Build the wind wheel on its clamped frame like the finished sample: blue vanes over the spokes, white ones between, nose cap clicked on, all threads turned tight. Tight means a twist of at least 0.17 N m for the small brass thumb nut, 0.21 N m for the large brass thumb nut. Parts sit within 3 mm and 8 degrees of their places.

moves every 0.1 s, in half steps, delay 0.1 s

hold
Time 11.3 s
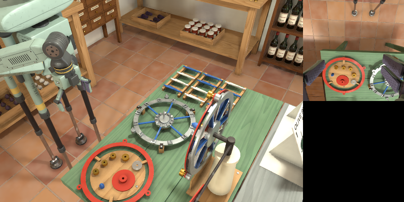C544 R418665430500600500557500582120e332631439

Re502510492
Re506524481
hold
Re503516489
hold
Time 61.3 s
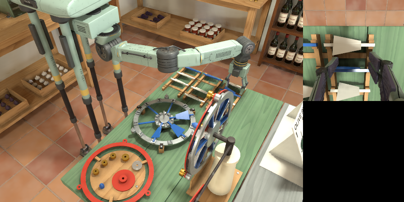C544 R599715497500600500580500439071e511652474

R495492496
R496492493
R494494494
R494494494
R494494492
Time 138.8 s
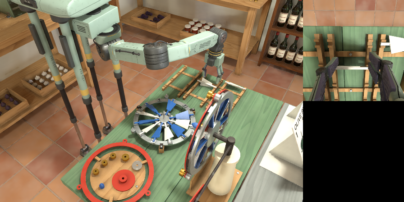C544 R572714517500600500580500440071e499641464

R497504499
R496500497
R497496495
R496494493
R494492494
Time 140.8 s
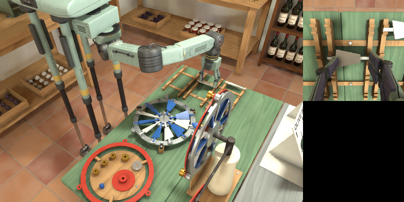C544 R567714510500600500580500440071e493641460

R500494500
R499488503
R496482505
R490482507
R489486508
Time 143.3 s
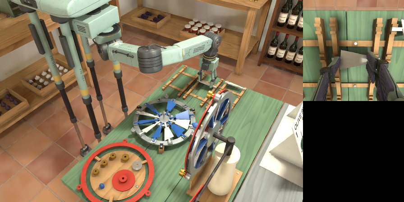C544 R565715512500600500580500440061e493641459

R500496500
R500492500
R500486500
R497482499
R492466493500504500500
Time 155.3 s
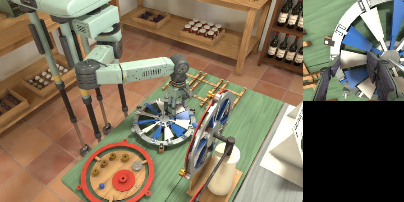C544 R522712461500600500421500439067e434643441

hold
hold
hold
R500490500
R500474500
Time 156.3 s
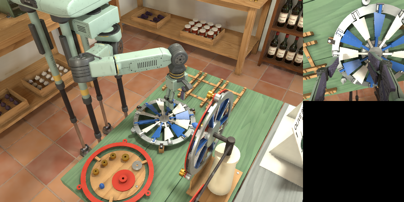C544 R517693454501600499421500439069e427636445

R429444397501500502475
R422468387e436514511
R422488387
R422500387
R421502386
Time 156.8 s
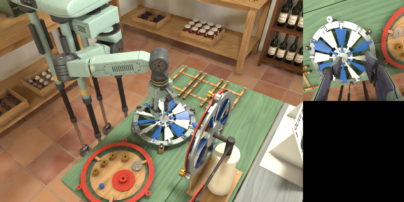C544 R498685426501600500421501438046e411638448

R421504386
R422510387
R423528389
R420552384
R424572387
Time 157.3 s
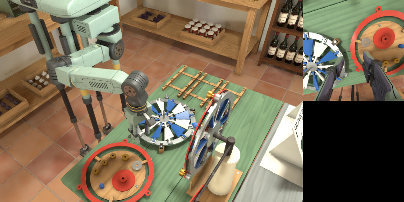C544 R478690398500600501421501438044e405644449

R426586390
R436588405
R450580427
R471558454
R486536478
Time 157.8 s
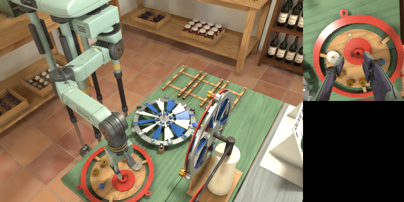C544 R463709377500600501421501439044e405654446

R498516492497498499500
hold
hold
hold
R499508503
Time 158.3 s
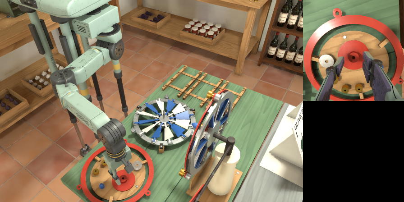C544 R462712375501600500422501438044e406656446

R499516503
R498526501
R500528500
R500524500
R500518500
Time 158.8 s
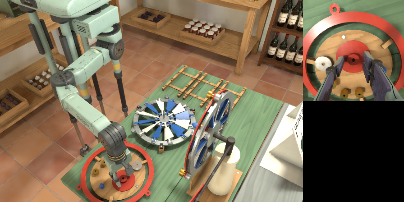C544 R462717376501600500422500438044e405659446

R500512500
R500508500500500500474
hold
hold
hold
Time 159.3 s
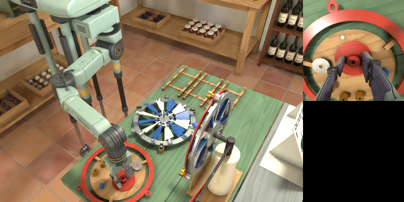C544 R462719376501600500422500438037e405660446

hold
hold
R500498500
R501488502
R504474507
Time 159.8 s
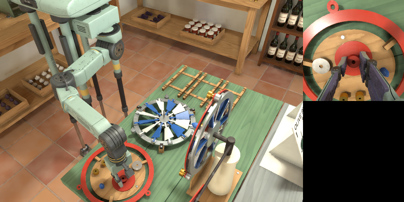C544 R462719376501600500422500438029e405660446

R515448524
R530426548
R548412577
R561410601501500502500e491452514
R567410614e496452514
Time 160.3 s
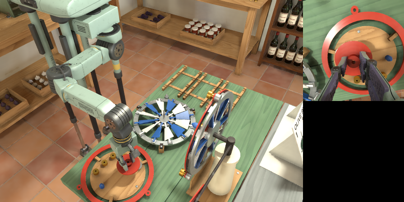C544 R471701390500600499422499438028e402650449

R570414619e505456509
R570434619e512462505
R572456618e517468502
R573478620
R572494618
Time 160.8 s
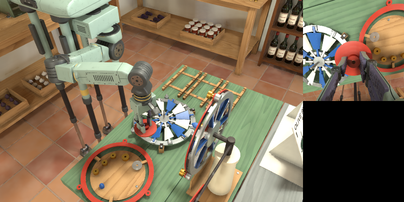C544 R489686420500600499422499438028e405640450

R572510618
R567522609
R555534591
R541540569
R522530538
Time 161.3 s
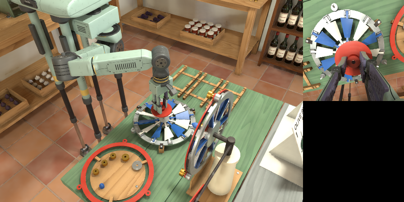C544 R503691444499600499422499438028e413637448

R510518515
R504508503
hold
hold
hold
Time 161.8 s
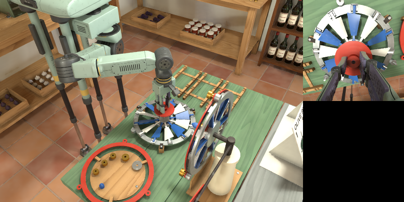C544 R506695447500600500422500438028e415639446

R498506501
R498512501
R500516500
R500516500
R500514500
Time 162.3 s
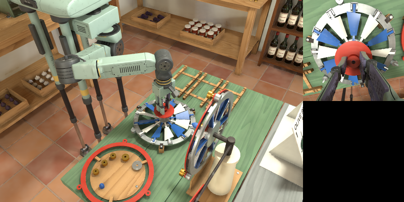C544 R506698447500600500422500438028e415640446

R500514500
R500522500
R500534500
R500538500
R500536500
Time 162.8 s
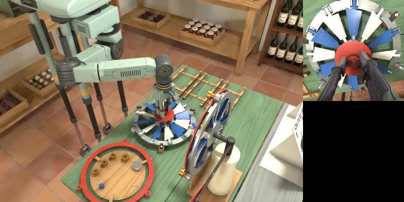C544 R506704447500600500422500438028e415643445

R500528500
R500520500
R500512500
R500508500500500500511
R500504500
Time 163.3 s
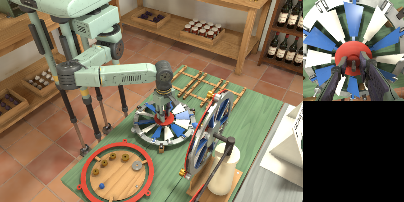C544 R505709447500600500422500438029e415645444

hold
hold
hold
hold
R500492500
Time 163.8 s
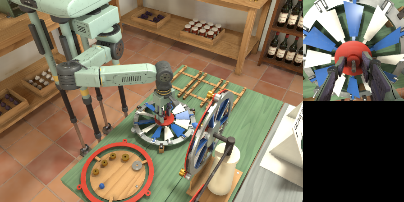C544 R505710447500600500422500438040e415645444

R500480500
R499456498
R496436493500498500500
R488430477500490500500
R477436456500478500500
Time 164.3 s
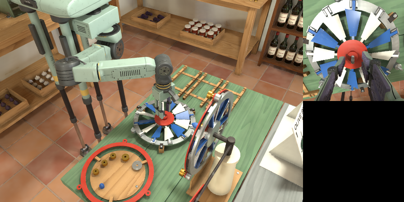C544 R505698446500600500423500436040e414640446

R461458428500466500500
R449480405500456500512
R444496394501452502500
R442502391501448502500
R442512391500448500500
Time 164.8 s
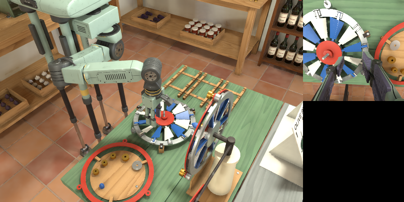C544 R494692425500600501448501414048e408643448

R438524388498448501500
R443546392498450501500
R445566396498450501500
R452576410498458501500
R464570433496468500500
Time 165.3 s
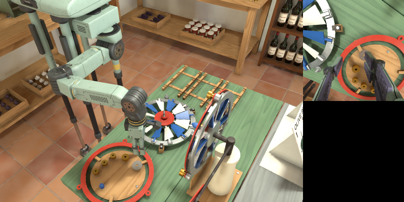C544 R479703398500600501491501400052e404653447

R481550460496480500500
R493530483
R500514496498498501500
hold
R500500500
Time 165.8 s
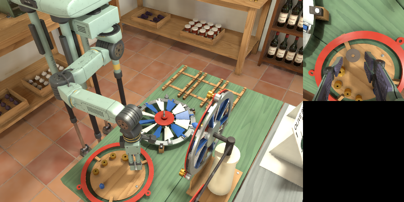C544 R475712391500600500503500400052e404659446

hold
R500502500
R501510502
R501522502
R501528502
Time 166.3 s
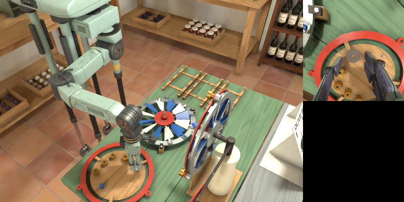C544 R475713391500600500503500400052e404659446

R500530500
R500524500
R500518500
R500510500
R500506500500498500482
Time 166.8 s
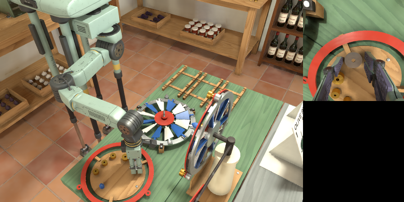C544 R475719391500600500502500400052e404662446

hold
hold
hold
hold
R500500500
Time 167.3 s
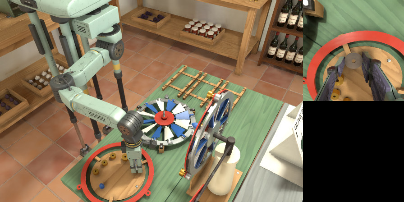C544 R475720391500600500503500400040e404663446

R500498500
R501490502
R503478505e500498500
R511454521
R523434542
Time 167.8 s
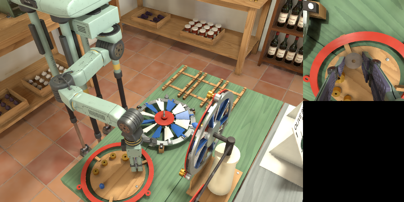C544 R476715393500600500503500400040e403661446

R538418571
R551414595
R557416608
R561420615e515430508
R559438616e521426509
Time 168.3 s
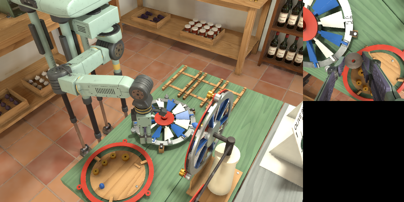C544 R488694416500600499503499400040e405648448

R563458618
R560492613
R558518605
R546534587
R534538564
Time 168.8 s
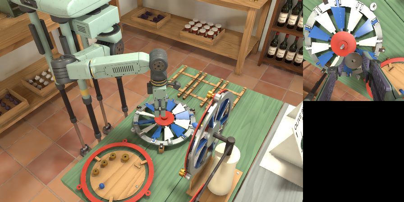C544 R502691441499600499503499400040e411640447

R518530534
R507518512
hold
R500502500
hold
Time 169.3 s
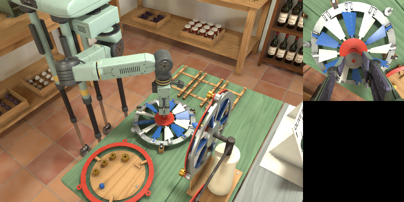C544 R505697447500600500503500400040e415642446

hold
R500506500
R501512502
R501516502
R500514500
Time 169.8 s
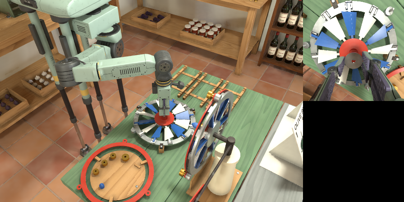C544 R505699448500600500503500400040e415642445

R500514500
R500516500
R500522500
R500526500
R500528500
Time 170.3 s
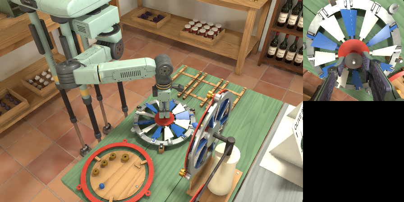C544 R505703447500600500503500400040e415644445

R500524500
R500518500
R500512500500500500510
R500506500499500498509
hold
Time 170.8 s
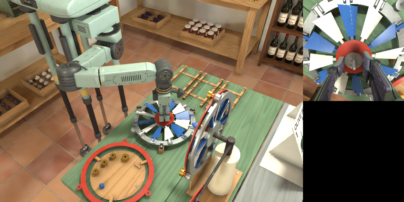C544 R505708448500600500503500400046e415647444

hold
hold
hold
R500490500
R499474498
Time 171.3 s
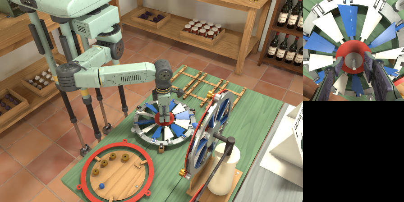C544 R505707448500600500503500400049e415646444

R494448492500498500500
R484430483501494502500
R463424461501484502500
R442436438500472500500
R423460414500464500500
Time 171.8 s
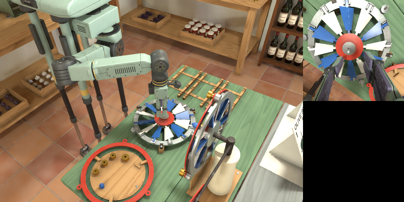C544 R498691440500600500514500401049e409642448

R413484406501460502497
R409510401501458502500e443524521
R408530399500458500500e448510525
R408554399498458501500
R412572402498458501500
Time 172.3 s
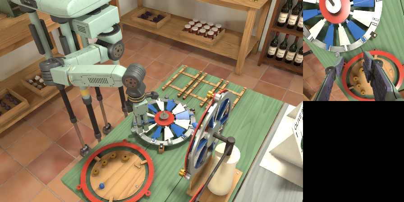C544 R475695415501600501549500413046e394647453

R425584415498464501500
R440580434498472501500
R462560459498482501500
R482536480498492501500
R497516495
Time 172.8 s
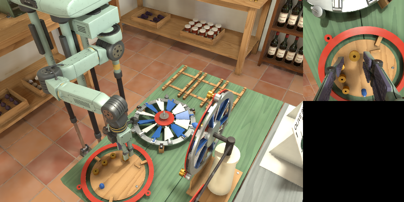C544 R462711401501600501566500425046e390657454

hold
hold
R500500500
R500500500500498500500
R500498500500496500500
